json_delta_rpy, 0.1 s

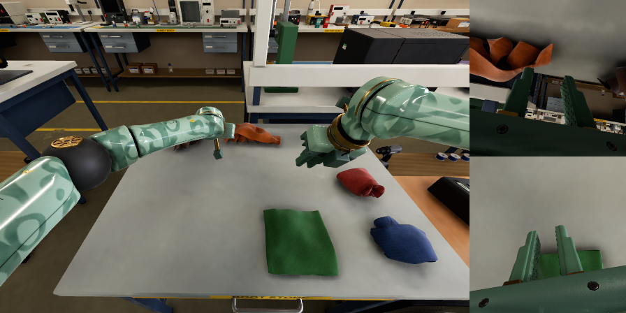R 516 -178 952, 36 21 -91, 4 -98 -21, 20. L 767 44 857, 72 -13 -68, 17 98 0, 34. Base. Head 0 43. Camera 197 0 1269, 73 0 -68, 0 -100 0

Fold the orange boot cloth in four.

{"left": {"position": {"x": 1.5, "y": -0.1, "z": -2.8}}}
